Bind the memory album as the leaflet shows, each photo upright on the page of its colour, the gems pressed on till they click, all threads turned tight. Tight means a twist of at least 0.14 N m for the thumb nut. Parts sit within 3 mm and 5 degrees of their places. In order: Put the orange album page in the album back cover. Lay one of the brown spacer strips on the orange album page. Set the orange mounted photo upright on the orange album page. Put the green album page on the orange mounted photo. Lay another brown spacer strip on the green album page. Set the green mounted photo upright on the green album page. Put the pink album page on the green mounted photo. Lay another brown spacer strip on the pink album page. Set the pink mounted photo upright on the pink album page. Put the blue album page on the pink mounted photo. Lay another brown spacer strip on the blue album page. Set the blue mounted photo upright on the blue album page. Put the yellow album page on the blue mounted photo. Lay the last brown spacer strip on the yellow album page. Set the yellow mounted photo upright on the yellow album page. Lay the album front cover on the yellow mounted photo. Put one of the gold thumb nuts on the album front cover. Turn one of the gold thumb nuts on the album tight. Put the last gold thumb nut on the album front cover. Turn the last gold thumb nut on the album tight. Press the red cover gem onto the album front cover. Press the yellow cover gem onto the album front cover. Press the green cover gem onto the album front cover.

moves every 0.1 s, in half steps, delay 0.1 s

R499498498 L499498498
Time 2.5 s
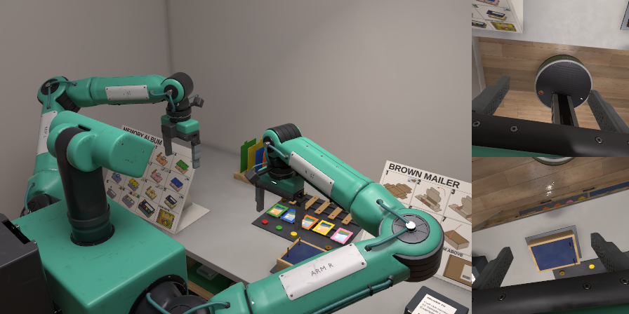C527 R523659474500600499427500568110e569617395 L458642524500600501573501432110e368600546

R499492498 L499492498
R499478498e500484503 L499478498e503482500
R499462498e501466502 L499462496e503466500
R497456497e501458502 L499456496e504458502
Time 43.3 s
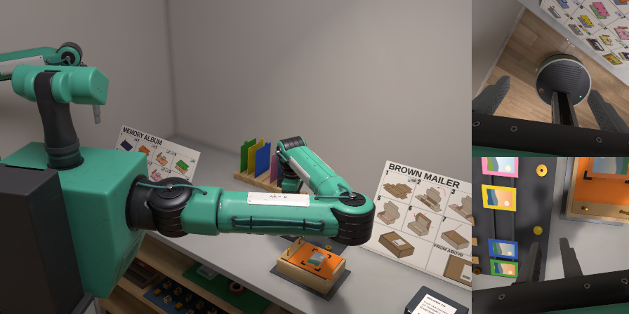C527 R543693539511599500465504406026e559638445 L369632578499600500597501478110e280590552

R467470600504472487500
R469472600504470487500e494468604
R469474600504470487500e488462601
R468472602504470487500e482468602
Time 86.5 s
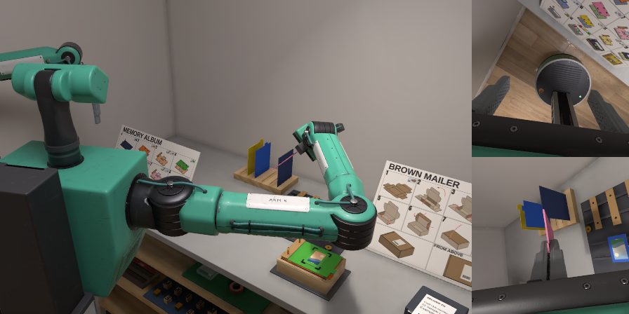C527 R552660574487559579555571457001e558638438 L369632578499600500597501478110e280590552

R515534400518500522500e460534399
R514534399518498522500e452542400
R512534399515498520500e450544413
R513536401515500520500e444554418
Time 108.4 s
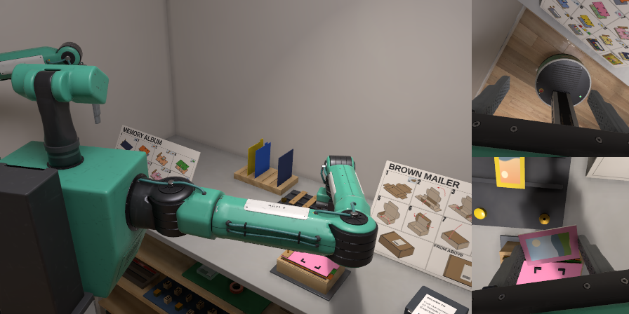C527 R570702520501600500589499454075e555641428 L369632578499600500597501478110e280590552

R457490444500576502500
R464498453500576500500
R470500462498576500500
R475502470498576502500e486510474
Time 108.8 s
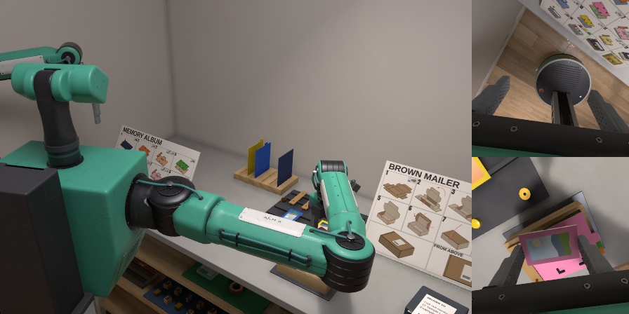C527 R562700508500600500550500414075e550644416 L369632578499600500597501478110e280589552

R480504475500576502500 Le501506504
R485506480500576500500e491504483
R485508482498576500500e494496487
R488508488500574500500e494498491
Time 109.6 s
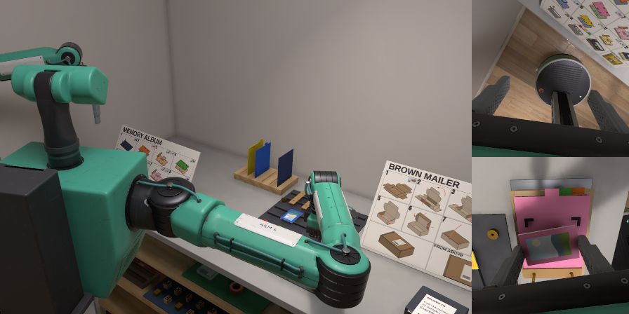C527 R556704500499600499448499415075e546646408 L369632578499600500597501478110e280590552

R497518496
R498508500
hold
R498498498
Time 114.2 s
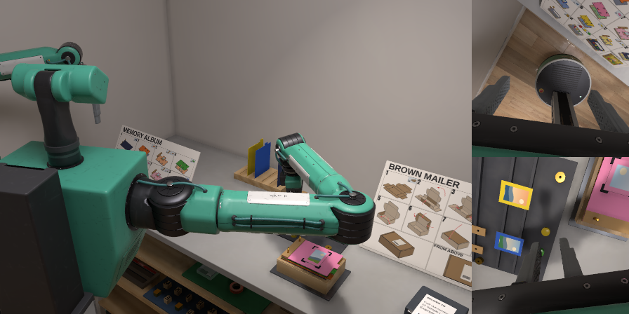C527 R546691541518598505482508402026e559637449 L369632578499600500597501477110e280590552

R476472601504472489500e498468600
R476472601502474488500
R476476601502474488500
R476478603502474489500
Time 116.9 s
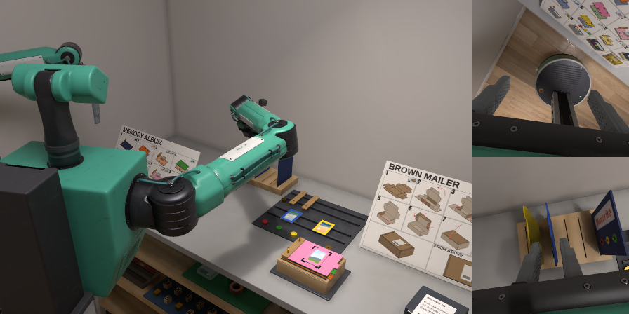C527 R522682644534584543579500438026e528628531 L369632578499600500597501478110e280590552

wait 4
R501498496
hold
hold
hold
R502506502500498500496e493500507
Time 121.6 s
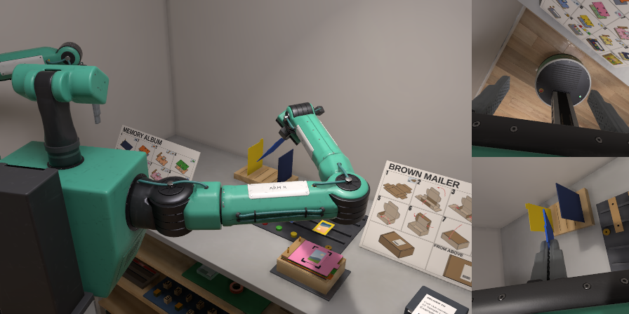C527 R542654590490564576560565453001e560635457 L369632578499600500597501478110e280590552

R522530397518500522500
R522530397515500520500
R522530397515500520500e462520389 Le502498502
R522532397515498518500e457526395
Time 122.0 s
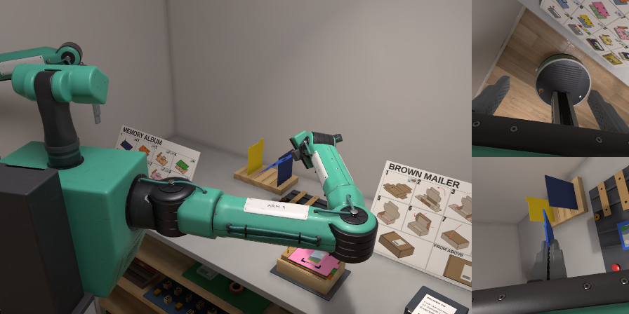C527 R547661568481552584549579462001e555639429 L369632578499600500597501478110e280590552

R522534399513498518500e452538402
R520536398511500517500
R519534400512500514500
R521536400512498514500
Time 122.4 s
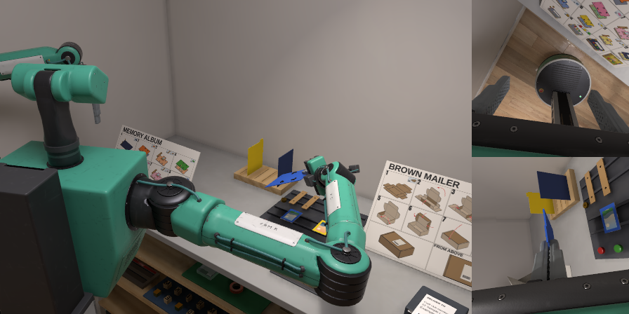C527 R553668546475540588537588471001e545646407 L369632578499600500597501477110e280590552

R520538400510498513500e437562435
R521540400510500511500e434562442
R521540400508500511500e435554450
R519540400507498509500e439546457
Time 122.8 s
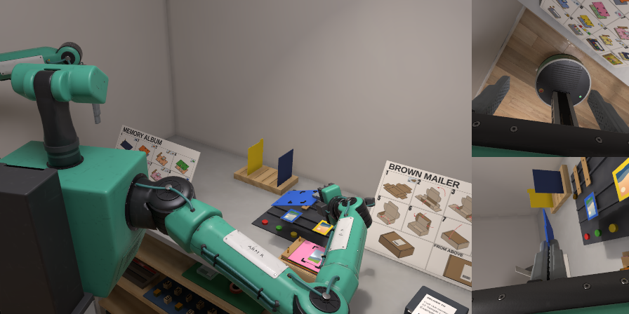C527 R558677525472530591528593478001e531659392 L369632578499600500597501478110e280590552

R517542402506500509500e441540463
R516542406505500507500
R515542415
R509538440
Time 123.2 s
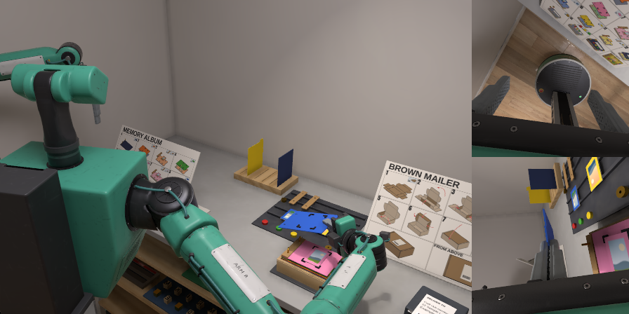C527 R562686504470523592522596483001e518668383 L369632578499600500597501478110e280590552

R505532465500500502500
R502522486
R499512496
R498504498
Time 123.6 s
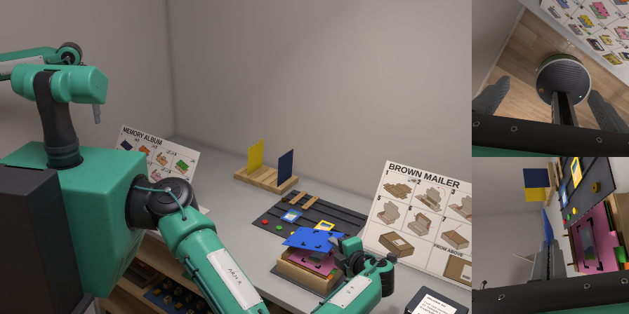C527 R564693495469522593521597484001e514670381 L369632578499600500597501478110e280590552

R498500498
hold
hold
hold
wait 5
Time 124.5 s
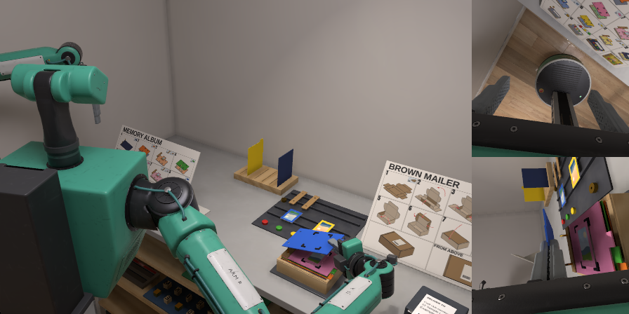C527 R564694495469522593521596484001e514671381 L369632578499600500597501478110e280590552

R498498500
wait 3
R498500498
R498504498
R498510500
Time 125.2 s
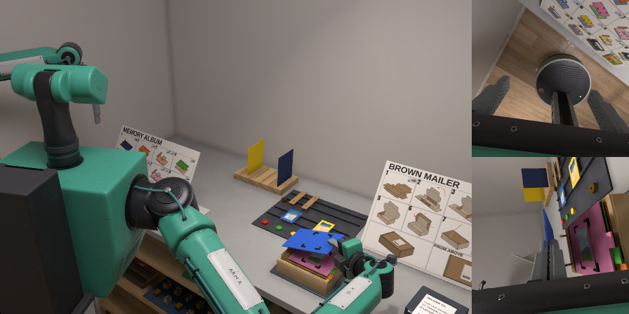C527 R564694495469522593521596484001e514671381 L369632578499600500597501478110e280590552

R498516500500498502500e501514508
R498516500
R500512500
R498510498
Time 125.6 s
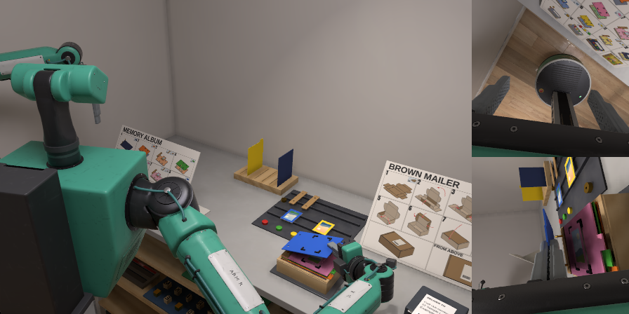C527 R564698496468522592520597484001e514673382 L369632578499600500597501478110e280590552

R498510498
R498508498
R498504498
R498502498
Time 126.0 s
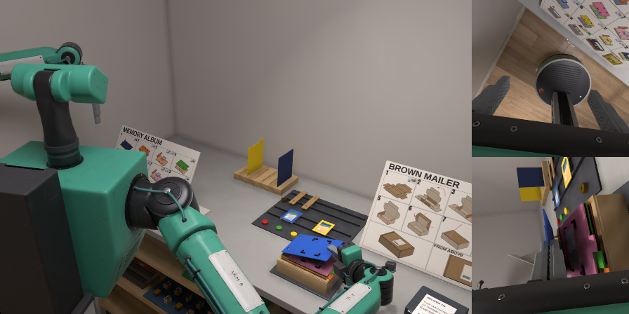C527 R564700496468522592520597484001e514674383 L369632578499600500597501478110e280590552

hold
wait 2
R498500500
R498502500500500500540
R498504498500500500540
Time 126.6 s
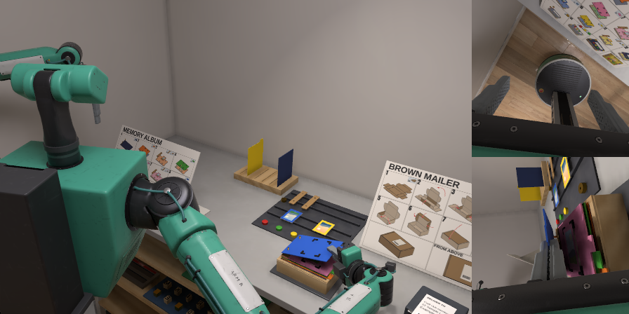C527 R564701496468522592520597484001e514674383 L369632578499600500597501478110e280590552

R498504498500500500535
hold
R500498498
R507496493
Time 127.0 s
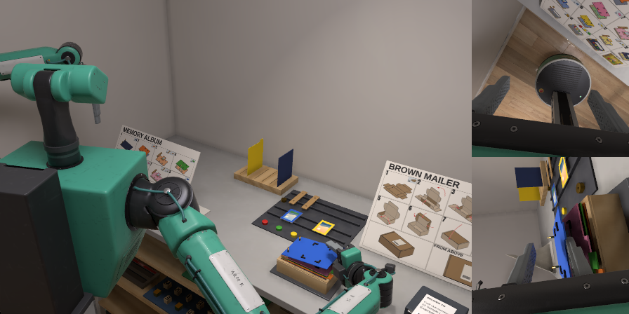C527 R564702496468522592520597484042e514674383 L369632578499600500597501478110e280590552

R514496486
R521496480
R525494476
R521494480
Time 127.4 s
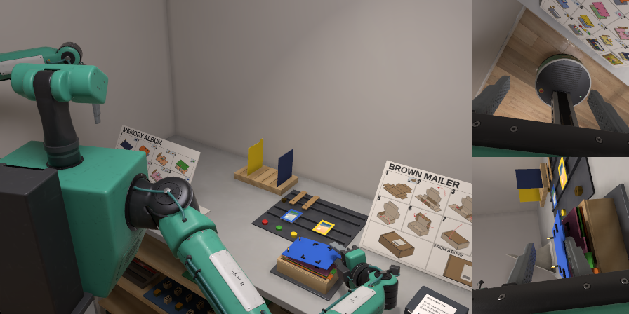C527 R567702493468522592520597484042e515674383 L369632578499600500597501478110e280590552

R514496486
hold
hold
hold
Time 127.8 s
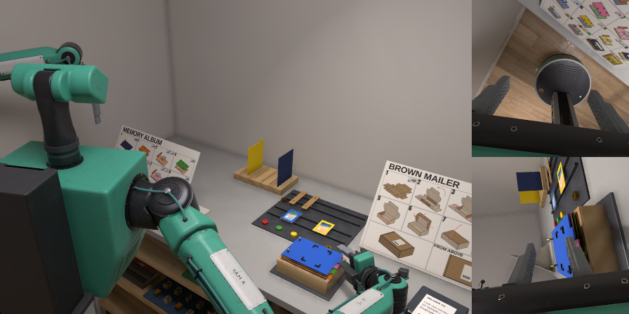C527 R571701490468522592520597484042e516673384 L369632578499600500597501478110e280590552

R499486504500500498496
R498472512495498497500e511490502
R497462535489496492500
R497460559482494489500
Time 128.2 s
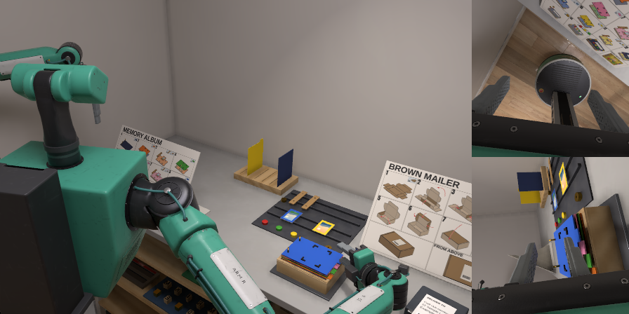C527 R571699492468524592521596482038e517672384 L369632578499600500597501478110e280590552

R495464584475492484500
R495476598469490483500e581424550
R494486604467490481500e583430566
R494494604469490481500
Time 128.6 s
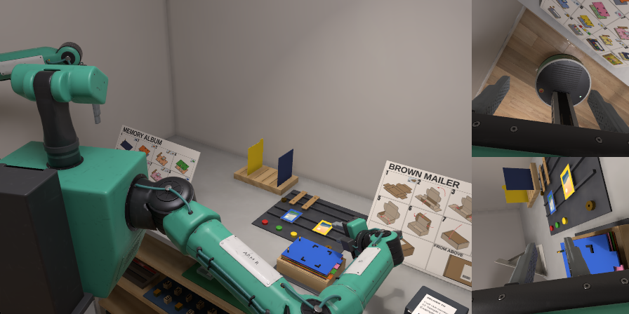C527 R570692508466543584533589468038e531658391 L369632578499600500597501478110e280590552

R494500604468490479500
R494506602468490479500
R492510603469490481500
R494514602469492481500
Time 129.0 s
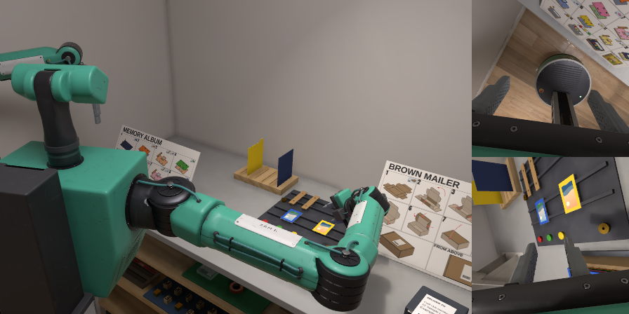C527 R569693531468566568548573451038e547645410 L369632578499600500597501478110e280590552

R496516602466492479500
R496520600466490479500
R496522600469490481500
R495524598469490481500e520484651 Le502500502
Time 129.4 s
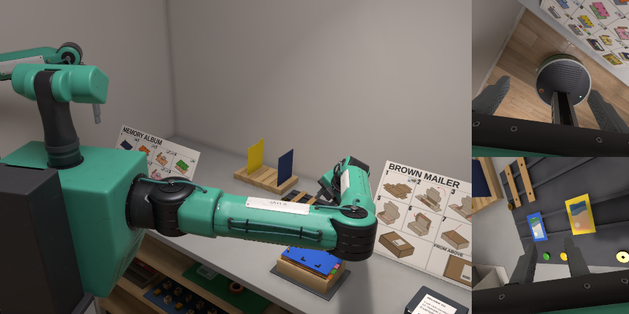C527 R568697553475585547562551440038e558639438 L369632578499600500597501478110e280590552

R497526598468490479500e507478657
R499526597468490479500e493480663
R499532595468490479500e480490667
R500532591468492479500
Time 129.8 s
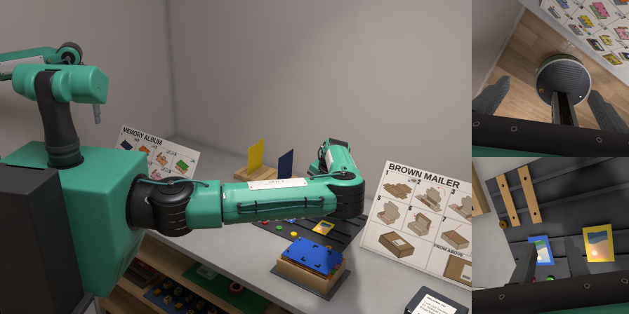C527 R568704575485596524572527437038e559635471 L369632578499600500597501478110e280590552

R500534579471492482500
R502534564477492485500
R502528540486496490500
R503518516493498495500
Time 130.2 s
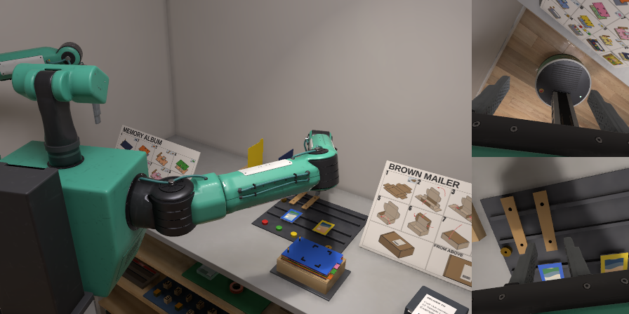C527 R568712593497600503579504438038e550636501 L369632578499600500597501477110e280590552

R502506500
R499500496
hold
hold
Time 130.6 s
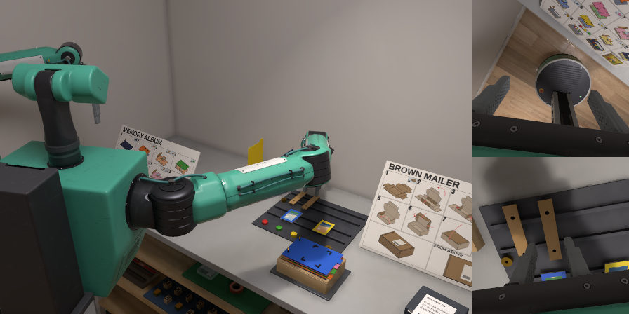C527 R568714595499600500579501439038e548637506 L369632578499600500597501478110e280590552

R500506500500500498496
R500514500
R500526498
R500534498
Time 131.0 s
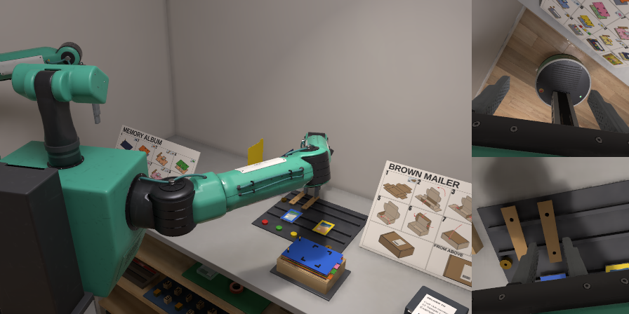C527 R568716595500600500579500439034e547638507 L369632578499600500597501478110e280590552

R498532498
R498526498
R498516498
R498508498
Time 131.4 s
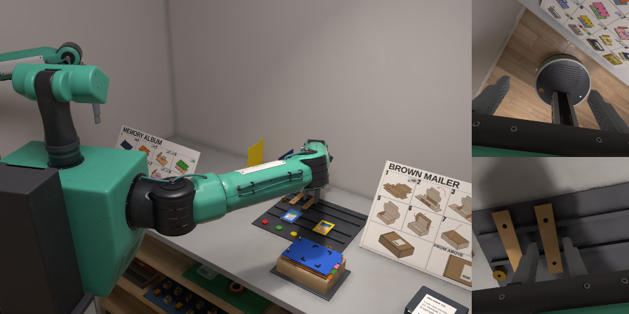C527 R569723595500600500579500439034e547641508 L369632578499600500597501478110e280590552

R498502498
hold
R500498498500500500478
hold
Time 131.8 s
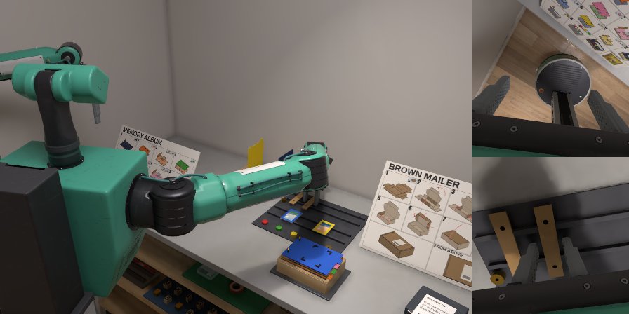C527 R568725595500600500579500439034e547642508 L369632578499600500597501478110e280590552

hold
R498496498
hold
hold
hold
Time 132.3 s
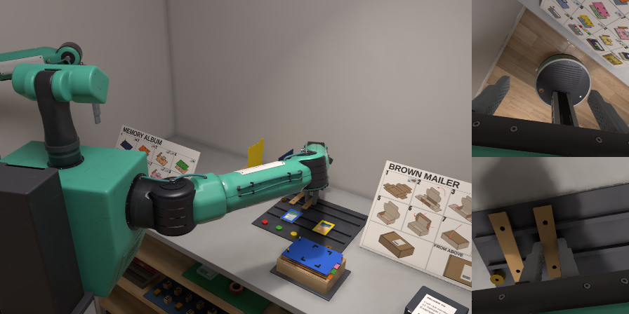C527 R569725595500600500579500439021e546642508 L369632578499600500597501478110e280590552

R497488496
R496474490
R490458473
R482448452
R479446428
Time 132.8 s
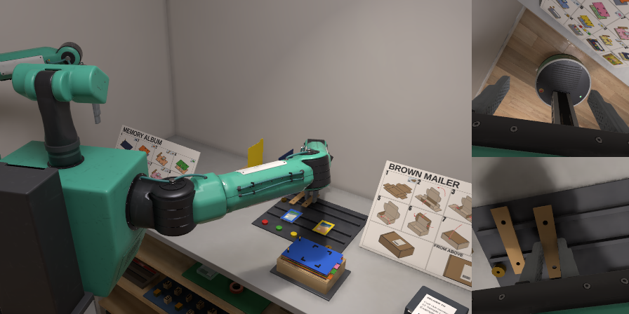C527 R568720593500600500579500439021e549640505 L369632578499600500597501478110e280590552

R474450411e534472406
R470456401e529476404
R470460399
R470466398
